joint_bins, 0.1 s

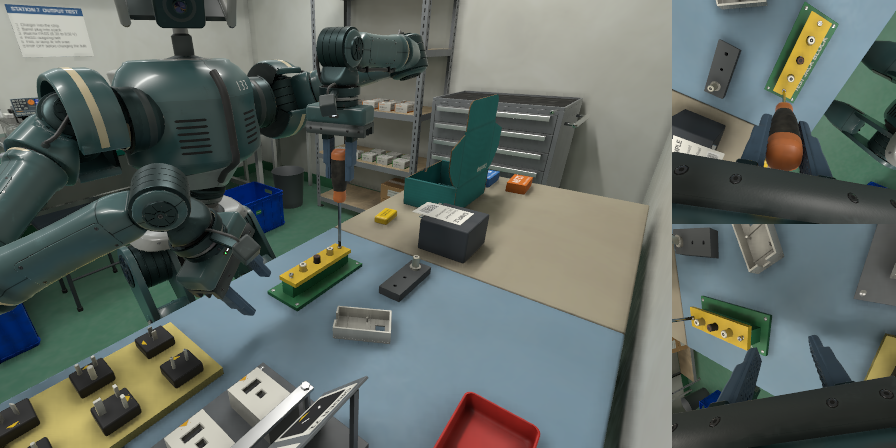R joints 39 50 -37 123 -95 88 36, 377 -141 82, 3 50 -87, 37 -81 -45, 56. L joints 110 34 -90 117 -69 93 8, 351 93 204, -1 0 -100, -97 -25 1, 29. Torso joints 344. Base. Camera 775 -405 413, -59 68 -43, 76 65 -1

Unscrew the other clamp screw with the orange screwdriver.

128 128 128 128 128 128 128 129 134 127 121 127 132 124 167 0 128 128 128 128
